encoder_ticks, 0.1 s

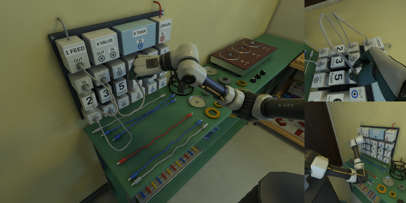R joints 20 43 115 32 -60 -24, 570 -406 1108, 59 -38 -72, 76 56 33, 4, tips 16 33 124, 16 57 125, 7 45 62, -10 43 56, -22 42 51. Torso joints 374. Base. Camera 388 119 1481, 15 -73 -67, -98 -21 1
2276,2535,3355,2416,1361,1770,4,16,33,124,16,57,125,7,45,62,-10,43,56,-22,42,51,374,0,0,2048

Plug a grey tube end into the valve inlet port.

2244,2430,3353,2208,1261,1925,0,18,51,118,19,41,119,7,45,63,-11,43,55,-21,42,51,374,0,0,2048
